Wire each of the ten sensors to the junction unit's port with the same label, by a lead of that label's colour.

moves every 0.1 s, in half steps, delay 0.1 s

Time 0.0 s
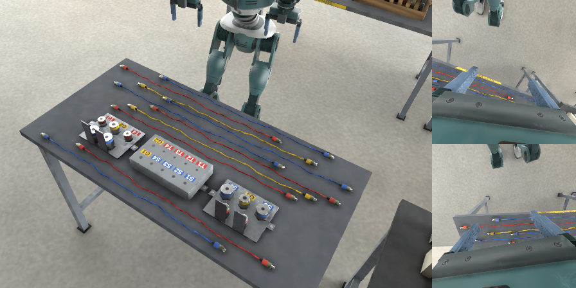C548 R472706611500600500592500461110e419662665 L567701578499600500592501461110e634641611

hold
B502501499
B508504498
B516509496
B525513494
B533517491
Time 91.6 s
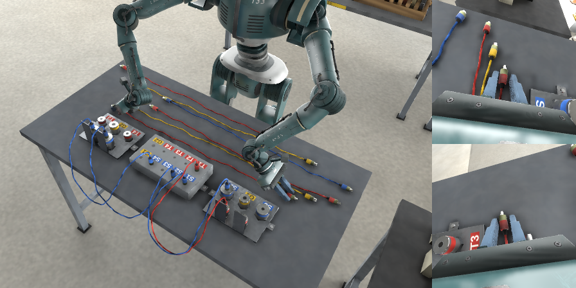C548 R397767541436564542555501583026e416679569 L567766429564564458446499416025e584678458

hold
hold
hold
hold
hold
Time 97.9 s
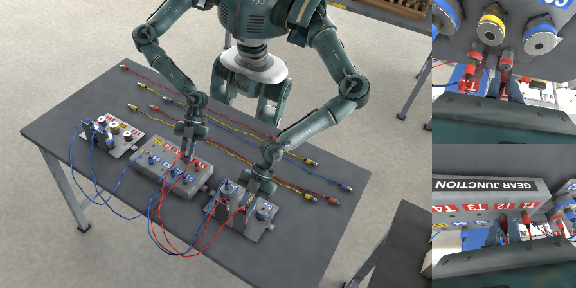C548 R476751456482576438596500473016e438684542 L523748401464576446583500444016e603674460

R498524501 L500524500
R498528499 L500530500
R498534499 L500536500
R498532501 L500534500
R498532501 L500534500
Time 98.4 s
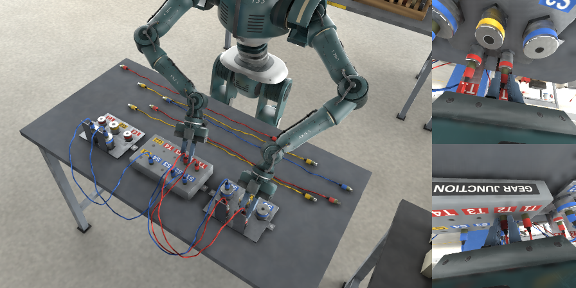C548 R476753456482576437596500472016e438686542 L523750401463575445583500444016e602675460

hold
hold
R498524501e503498495 L500524500
R498514501 L500514500
R498504501 L500504500
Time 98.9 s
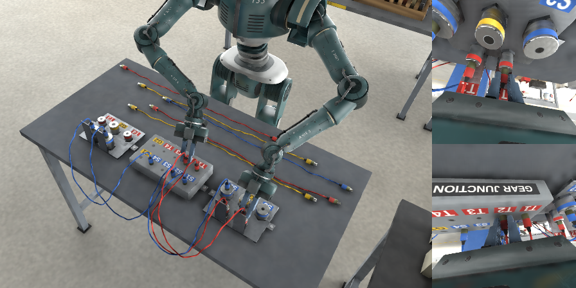C548 R476753456482575437596500472016e438686542 L523750401463575445583500444016e603675460

R498496501 L500496500
R498494501 L500494500
hold
hold
R498494501500502500510 L500494500500500500510
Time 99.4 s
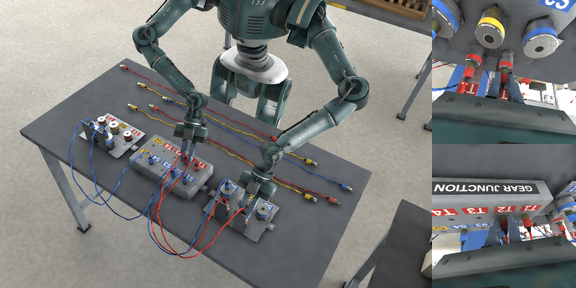C548 R476753456483577439596500473016e438684542 L523750400464577447583500444016e603674460

hold
hold
hold
R502496506501498502500 L504496507
R507482517504496499500 L511482516503504497500
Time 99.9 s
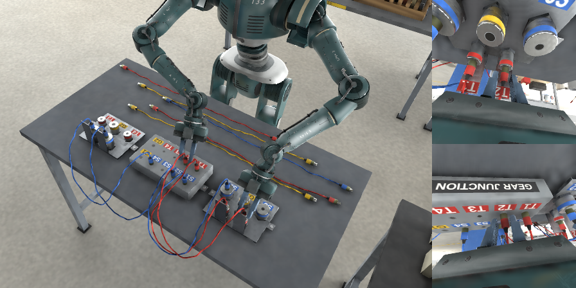C548 R476752456482577439596500472026e438684542 L523749401464577447583500444026e603674460

R507462538510492497500 L521462529507510494500e530464504
R505446559516486497500 L533448547511518488500
R496446576525480499500 L542450556515524481500
R481458585531476499500e448438536 L545462562520530475500
R469468591537472499500 L547476561522534470500
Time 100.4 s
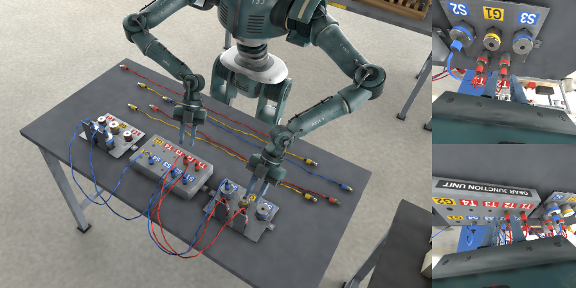C548 R476741470490585448599502484026e430676546 L530739411466584459574497433026e612665462

R461476593542470500500 L547482559524536468500
R460478596542470502500 L547484559525538465500
R458476596542470502500 L549484560525538465500
R456476597542468500500 L551484560523538464500
R456478597542468500500e475464543 L551484558521538465500
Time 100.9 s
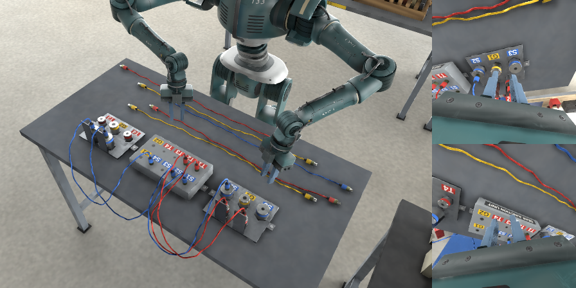C548 R466735494498598479599504512026e419662558 L543734427483598486547496412026e617659464

R457486600541470504500e481470535 L552492562518538463500
R458498604541470511500e486478529 L557504566514536462500e499496498
R457514609538470516500e489488526 L561516572507536460500e497496497
R458522613537470518500 L562522573503536460500e499496496
R457526615537470520500 L560526576500538458500
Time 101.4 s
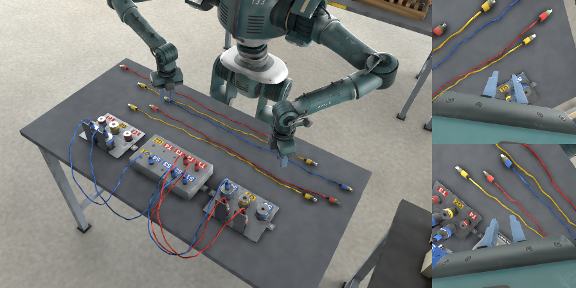C548 R455734520491599512592504539026e414656567 L557734444515599498514496401026e618657465

R458528613535470521500 L560528576500538458500
R458528611535470521500 L560528576501536460500
R458526611535470521500 L562526573499536461500
R455530607536470523500e499512504 L558530570497536461500e464518484
R455536601534470523500e501520498 L552536564497536461500
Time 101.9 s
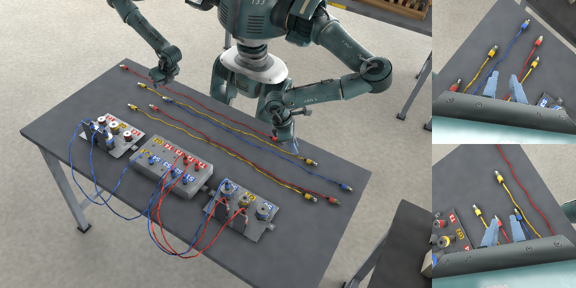C548 R442742552464585538575503566026e411658573 L575742465549585484475496403026e613661462

R452546590530470524500e505528488 L545546551493536462500
R447556581526472526500e507550494 L535558540489536464500
R452554562522476525500e504558501 L525554528489530470500
R467540543516482518500e507552502 L516540518490522480500
R482522524507488510500e506528498 L509524508495512489500
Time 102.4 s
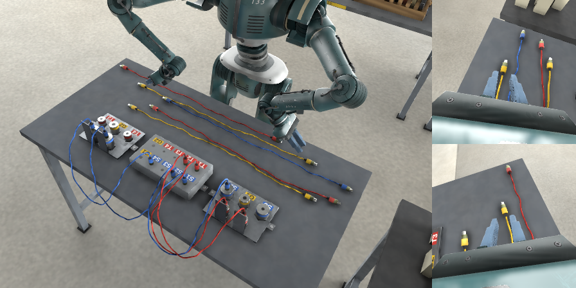C548 R430754571439566543558500582026e413669572 L583755474564566461449499414026e595674458

R493510511 L505512503498506494500
R499504502501500502500 L502504501
hold
hold
hold
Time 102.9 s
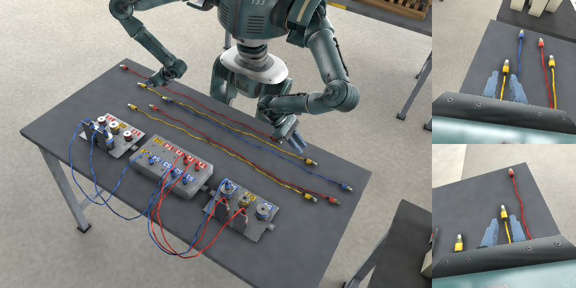C548 R429756572436564543556501583026e413671572 L584756475565564459446500416026e593676458

R486508508499498498500e495506525 L511508488
R472518519e490514549 L524516476
R462528526500496500500e487520562 L535522469e547502511
R460532527e492524563 L536526468e560512518
R470532519e496526551 L529530477e546520520
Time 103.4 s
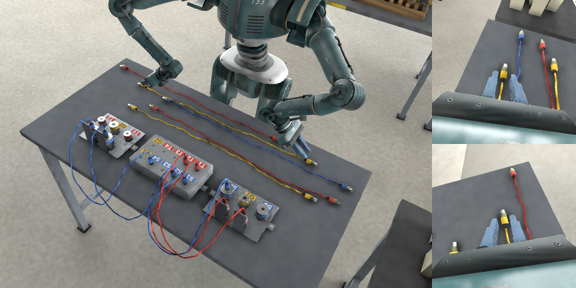C548 R424760576436564542555500584026e411673580 L589760470565564459447500415026e598675459

R484530511500498500500e503528532 L515532487e518520511
R493528504e505526517 L505528496
R496522501e505522511 L501522498
R498512501 L500512500
L500506500
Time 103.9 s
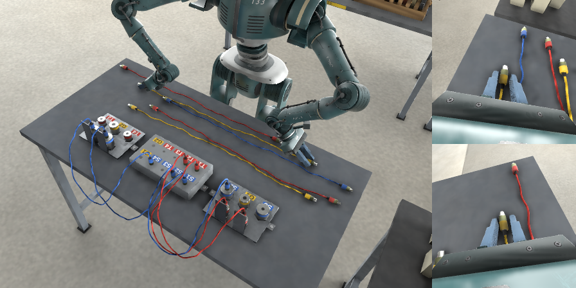C548 R420767578435564541554500584026e412680588 L592766467565564459447500415025e604680462

hold
R500502500500500500474 L500506500501500502475
hold
hold
hold
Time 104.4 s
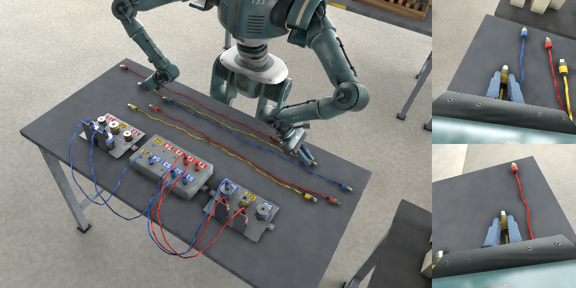C548 R420767578435564541554500584016e412680588 L592766468565564459447499415016e603680462

hold
hold
R503486495497502497500 L494490500504498505500
R507466489493506492500 L488468502507494510500
R513432481487510485500 L480432502509490516500
R515408473484514480500 L471408500511484522500
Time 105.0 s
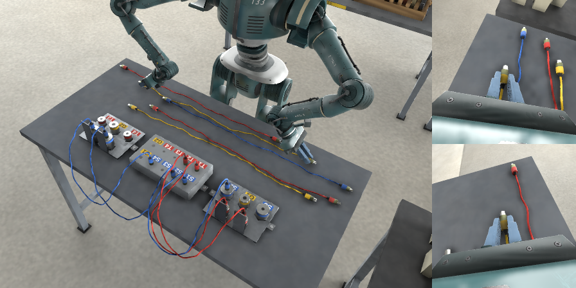C548 R421762577439568541556501583016e411678591 L590762468562569463449499414016e606677462

R510400455477520478500 L462400486509478531500
R503402441472524477500 L455402468508474535500
R497406428468528478500 L450408452505470536500
R493410421467530481500e499450525 L447410441501466539500
R489412415465532479500e501458516 L445412435502464541500
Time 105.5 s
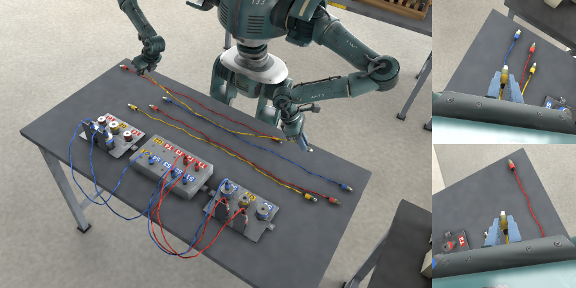C548 R423737563462587532572506569016e409662605 L580737461546587480470493405016e623662468

R489412414465532479500 L445412435502464541500
R489412414465530479500 L445412435501464539500
R488410412465532479500 L445410433499464540500
R489410414465532481500 L445412433501466539500
R488408412465532481500 L443410434502466541500
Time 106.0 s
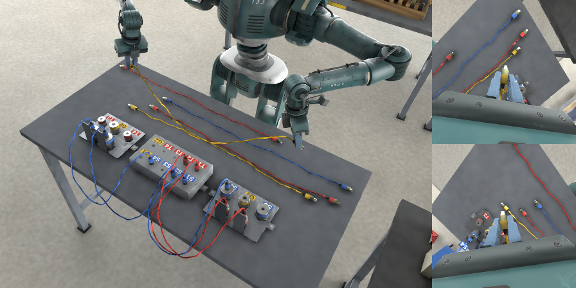C548 R420713540486598510590509543016e409654608 L565713444515598491505490401016e628655471

R488408412465530479500 L443412434500466542500e490478495
R488412410463530480500e501476481 L442414432499464540500e485476490
R492430404464532486500 L438430433496464537500
R498452394468532491500 L432452433493464533500
R504480382472532496500 L428480432490464528500
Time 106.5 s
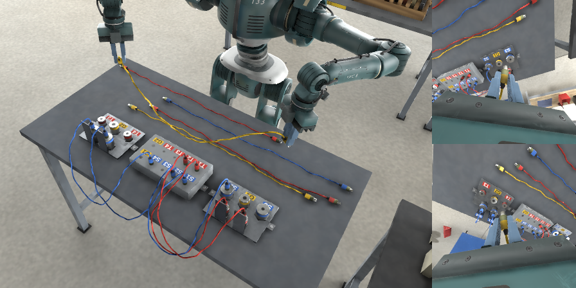C548 R418692516500598481599502514016e409648603 L550692427483598490538497408016e625650469

R508500372475534499500 L421502432488462522500
R511514367475534501500 L419514432485462519500
R513516367474534504500e514498408 L417516433483462520500e446496472
R514522373475534506500 L423520437483464520500
R517528382476532505500 L432528447484466517500
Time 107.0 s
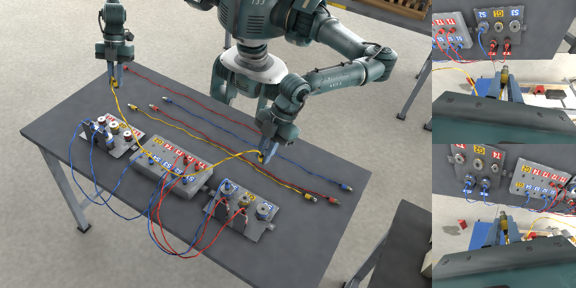C548 R420692483492591460599502483016e410648581 L529692409470591471567499426016e612649462

R525552409478524504500 L453550476486472515500
R532576438479518506500 L477572507483480513500
R540600467481512506500 L501592539485488513500
R547612482483508507500e508552479 L513604557487492512500e539534513
R545614491485506506500e511556480 L517606558488494510500e521518508
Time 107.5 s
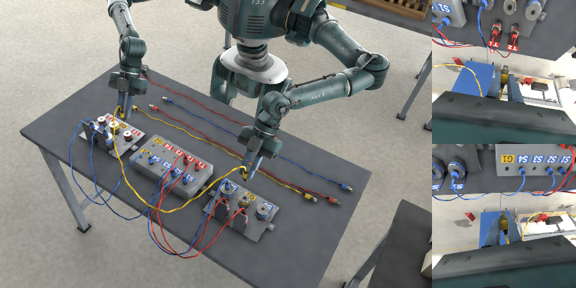C548 R428710465480582447594500465016e414655565 L521709409466582454581500441016e609655460

R539608492487504506500e513560481 L515602552490494507500e522538510
R525596494490502503500e514556483 L511588538493496506500e511548507
R513584496494502502500 L509582524495498504500e506542505
R503570497 L506568513
R500564500 L505562509
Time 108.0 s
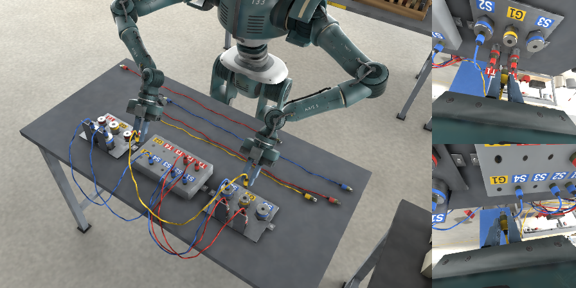C548 R436735463476577441593500462016e418669561 L524733419464576447583500444016e613664462

R498546501 L504546505
R498528501 L503528503
R499514498 L501514502
L500506500
R500502500
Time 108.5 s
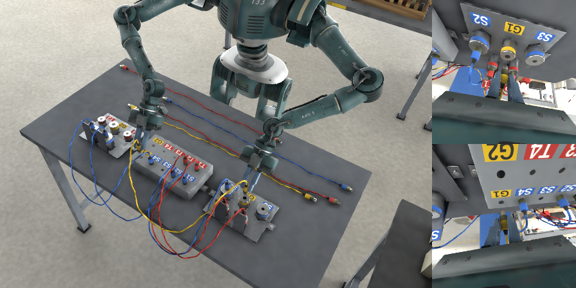C548 R435744462476577441593500462016e420675560 L525742420464576447583500444016e612668462

hold
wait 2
R498508501 L500508500
R498516501 L502516501
R500524500 L502524501
R502524499 L501526502
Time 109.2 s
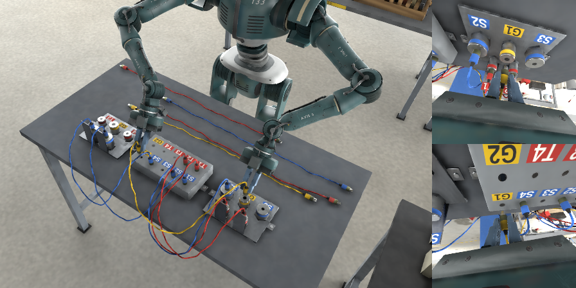C548 R435746463475577441592500462016e420676560 L525744420464576446583500444016e612669462

R502524501 L501524502
R500520500e505502494 L500520500
R498514501e503502497 L500514500
R498510501e502504499 L500512500
hold
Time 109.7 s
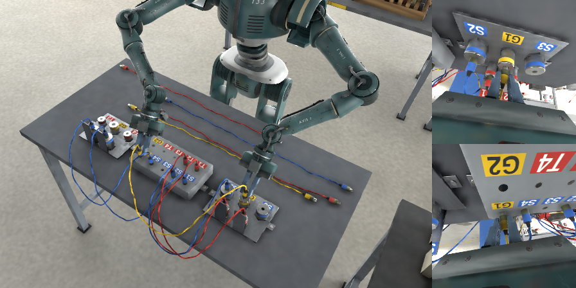C548 R435751462476577440593500462016e421679559 L525749420464576446583500444016e610672462

R498508501 L500508500
hold
hold
R499514502 L500512500
R499520502 L500518500
R498526501 L500524500
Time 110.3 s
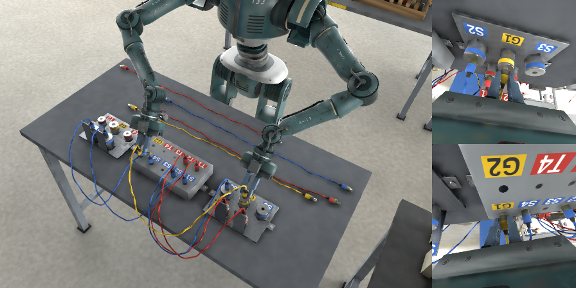C548 R435752462476576440593500462016e422679559 L525750420464576446583500444016e610672462

R498530501 L500530500
R498534501 L500534500
R498538501 L500534500
R499532502
hold
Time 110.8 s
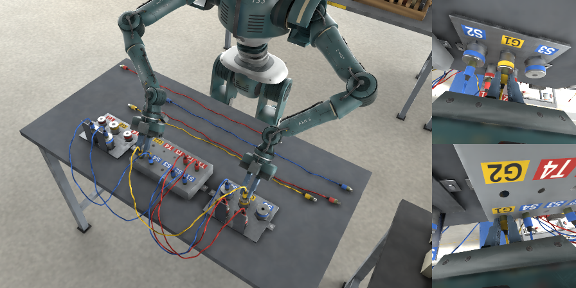C548 R435753462475575439593500462016e422681559 L525751420463575445583500444016e610674462

hold
R499522502 L500524500
R499514502 L500514500
R499504502 L500504500e499486496
R499496502 L500496500
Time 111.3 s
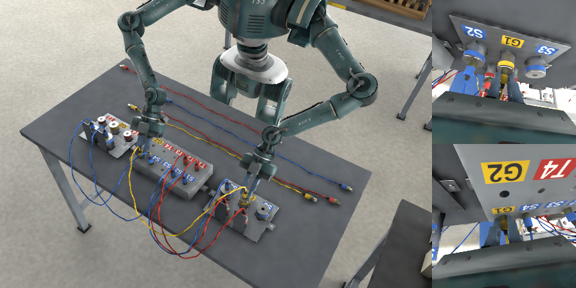C548 R435753462475575439593500462016e422681559 L525751420463575445583500444016e610674462

R499494502 L500494500
hold
hold
R499494502501500502510 L501494502500500500510
hold
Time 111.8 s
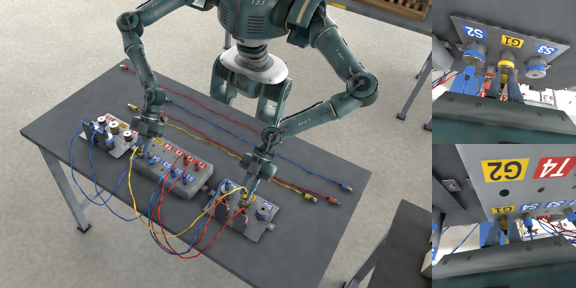C548 R435753462476577441593500462016e422681559 L525751420464577447583500444016e609672462

hold
hold
R501494504502498499500 L504496505502502499500
R507480517503496497500 L510482514503504497500
R512462534510492497500e477464521 L523464527507510494500
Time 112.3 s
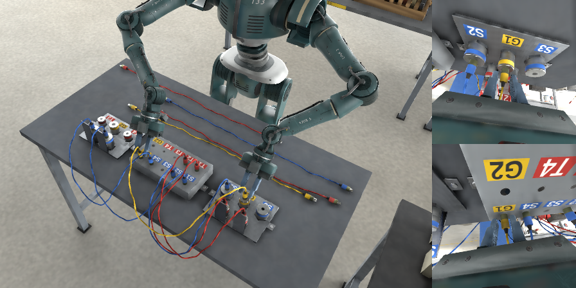C548 R435752463476577441593501463026e421680559 L525750420464577447583500444026e610671462

R522448552515486495500e472446525 L537450539511516488500
R525446563524480497500 L551448539515524481500
R525456570532474497500 L562460532519530473500
R522468567539470497500 L565474522522534468500
R520476567541468496500 L568480517524538468500
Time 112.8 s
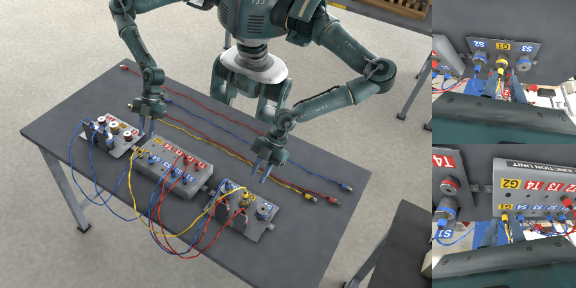C548 R440741476486586451597503477026e415667566 L536739429467586461572496431026e621662466

R520478567541466496500 L570480517523538466500
R519476570543466496500 L572480516523538466500
R519476570543466498500e499466496 L572480516523538466500
R519476570541468498500e504468493 L573482514523538466500e503492503
R519486571540468503500 L575490515518538463500e503494503
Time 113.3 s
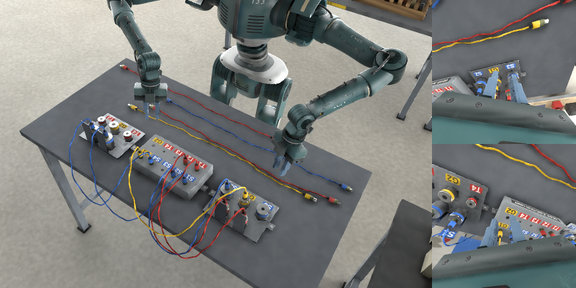C548 R445734494498598483600504507026e413658568 L554734433486598489543496410026e627657470

R521500577540468509500 L579502518511536461500e503498503
R524512581539468513500 L582514524505536461500e507500504
R527522584538468516500 L583524525501538460500e510502505
R527526584537468518500 L583526525498538459500
R527528584537466518500 L582526524498538459500
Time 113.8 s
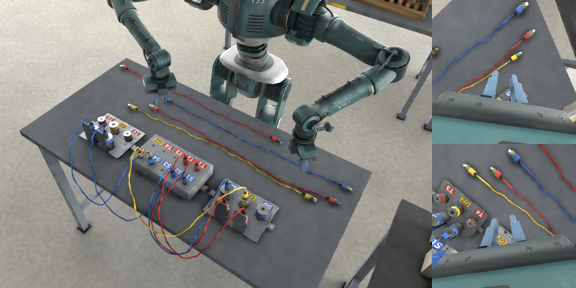C548 R451735514489598516593504537026e416654563 L575735439518598497510495401026e629656471

R525528582535468519500 L582526524498536459500
R525526582535468519500 L582526524498536459500
R523530579535468519500 L579530520498538459500
R519536571533468521500 L576536517497538461500
R514546562532468524500e551546439 L570546510491536463500e499530504
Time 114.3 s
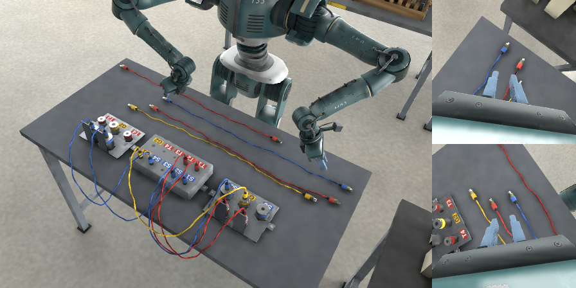C548 R457742536465585539577503564026e422658552 L596742445550585484474496403026e631659474

R507556552528470525500e560556441 L561556503487536464500e496538499
R503554537521474523500 L547554496487532470500
R501540523515482516500 L532540495490522480500
R500526513509490510500 L518524497493512490500e493520498
Le501514504
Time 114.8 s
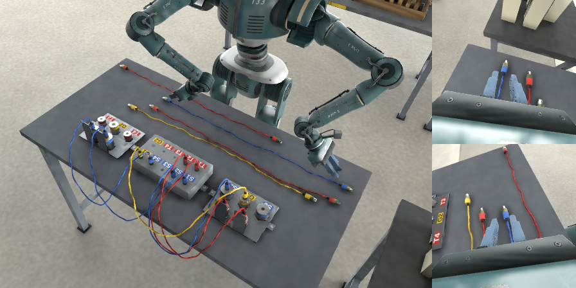C548 R459754548439566544559500581026e435671539 L610755445564566460448499415026e630666473

R501504502500498500500 L502504501499502498500
hold
hold
hold
R488510508 L511508488
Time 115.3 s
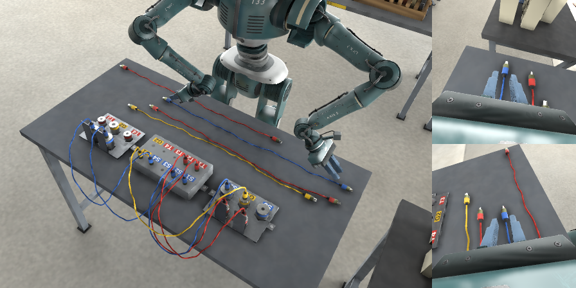C548 R459756549437564544557500582026e436673539 L611756445564564458445500416026e630668473

R474518518500498500500 L523516479
R466528525 L531524472
R466530525500498500500 L529528472500502500500
R474534518500498500500 L521532481
R486532510e496524514 L512532490
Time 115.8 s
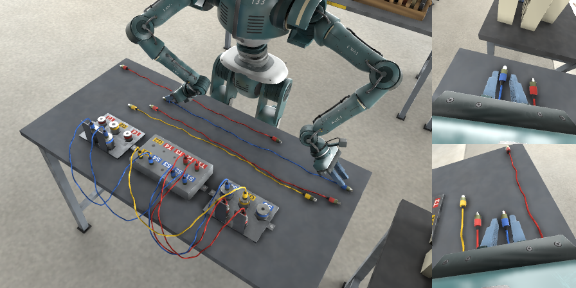C548 R453761553437564543556500583026e433675542 L617761440564564458445499416026e630669474

R495528504e498528513 L505528496
R499522502e496524514 L502522499
R499512502e498516509
L502508499
hold
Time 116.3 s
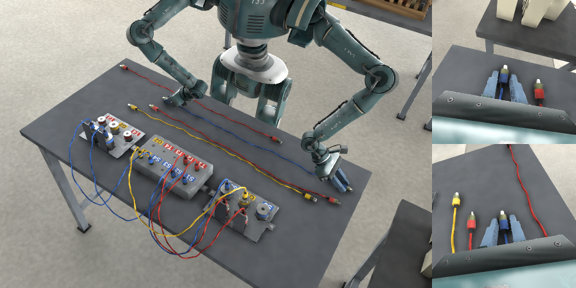C548 R451767554436564543556500583026e432680545 L618766439564564457445499417026e627671472

R500504500500500500474 L502508499502500501475
hold
hold
hold
hold
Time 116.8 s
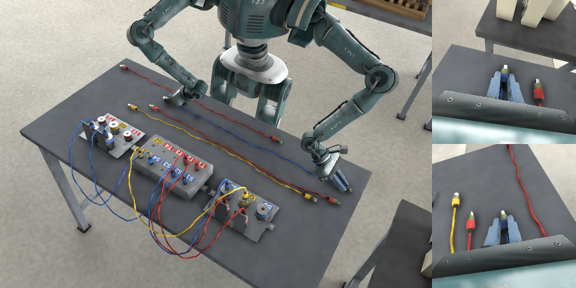C548 R451767555436564543556500583016e433681545 L618766438564564457445499417016e627671472

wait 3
R500488494496502495500 L499490502506498505500
R505468488493506492500 L491470505507494508500
R511434482487510485500 L480434504509488516500
R515408475482514480500 L471408502511484524500
R509400460477518480500 L464400492511480530500
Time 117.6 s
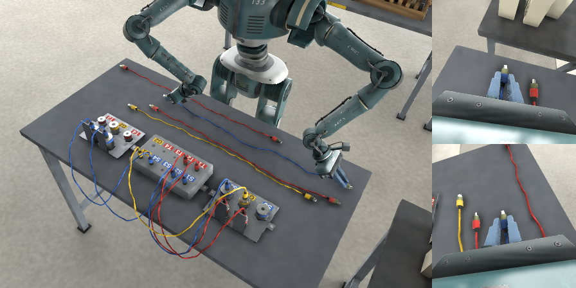C548 R452760552442570542559501581016e428674547 L616760439561570463448499414015e632667475

R501402448475522478500 L456404480508474533500
R491406436471526479500 L450408465505468536500
R486412431467530481500 L448412457503466539500
R483414428465532481500e469440565 L447414455501464539500
R483412424463532480500e478446561 L446414453502464541500
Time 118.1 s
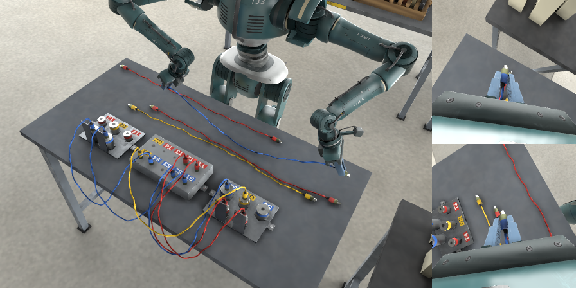C548 R452735539464588532575506566016e416654561 L605735433543588480471492405015e640659483

R483412424465530481500 L444414452501464539500
R483412424465530481500 L444414452501466539500
R482412424465530481500 L444412452501466539500
R482410424465530479500 L444412452502464541500
R481408422465530479500 L443410450502464541500e472482475
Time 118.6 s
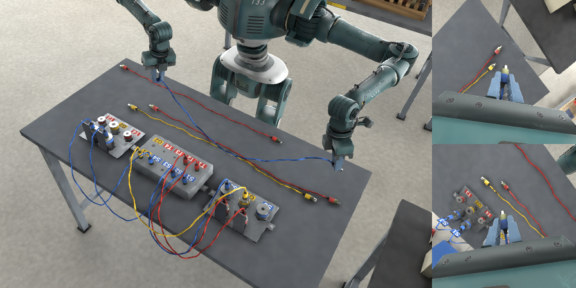C548 R447712519487599508591509540016e412644575 L590712421513599491506490401015e637657479

R481414422465530481500 L441416451501464539500e472480475
R483428413464532486500 L435428449498464536500e469482474
R487448402467534489500 L425450445495464533500e467490472
R491474386469534495500 L410476441490462530500e462494470
R494500375471536500500 L398500439485458525500e457494469
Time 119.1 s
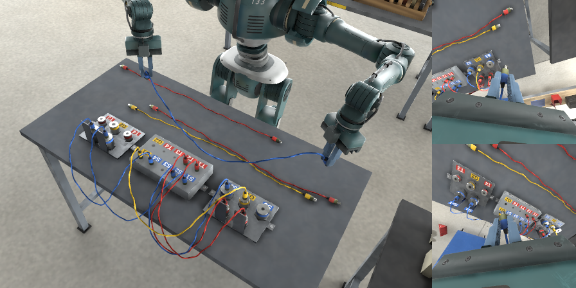C548 R443691497501598479599502511016e412640577 L574691408481598490540498408015e629653472

R494516366472536504500e530504420 L391514436482458522500
R495520366472536504500e538506416 L392518438482458522500
R501526377472534504500 L402526450483460522500
R508540393474532504500 L415538467483466520500
R521562423478524504500 L442560501484474515500
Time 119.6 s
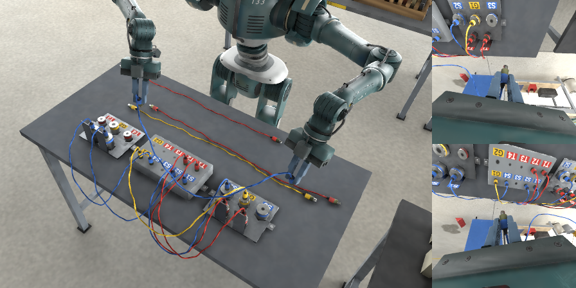C548 R442694463489590457598501479016e420641557 L547694393469590468571499430015e616653464

R534586452481514506500 L470580532485484513500
R546604474483510507500e523544464 L492596557485490513500
R550608485483506507500 L497600568486492510500
R547608490487504506500 L501600566490494509500
R537600491488504503500 L500592554492496507500
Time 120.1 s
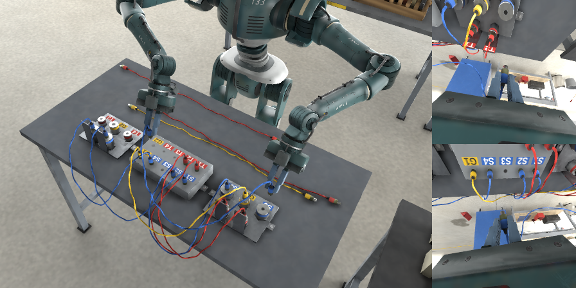C548 R451715450479581445593501464016e428652545 L539714401466580451582500442015e621660466

R521586494 L503586537495498506500
R510576497496502501500e516544489 L504578522497498503500
R501566498e514534492 L506568513
R500560500 L503562510
R500544500 L502546506
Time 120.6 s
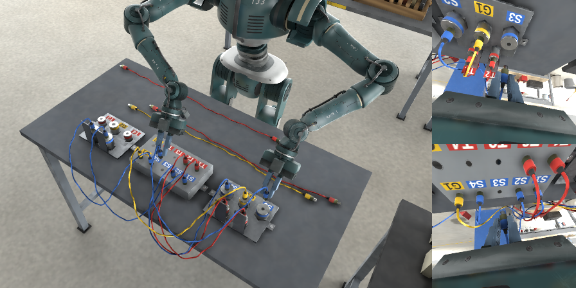C548 R456737449476577441592500462016e433666541 L539736409464577447583500444015e623666468

R499526498 L502530501
R500512500 L502512501
R498504501 L500506500
L500500500
hold
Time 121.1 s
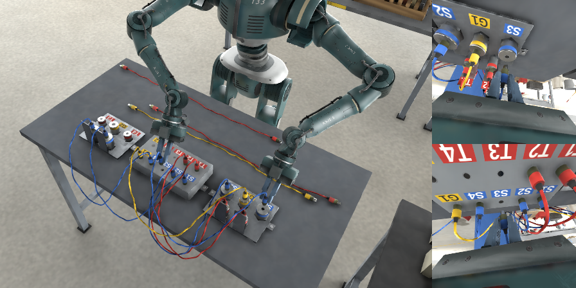C548 R456744449476577441592500462016e434670540 L540743410464577447583500444015e622669468

R500500500
hold
R500502500 L500502500
R502510499 L500508500
R502518499 L500516500
R500524500 L501522502
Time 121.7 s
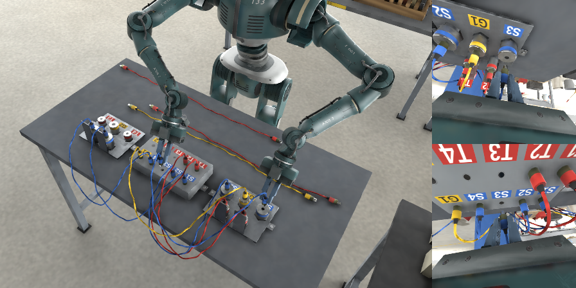C548 R456745449476577441592500462016e434671540 L540744410464577447583500444015e621669468

R500524500 L499526502
R500524500 L499522502
R501520502 L500520500
R500516500 L502516499
R500512500 L500512500
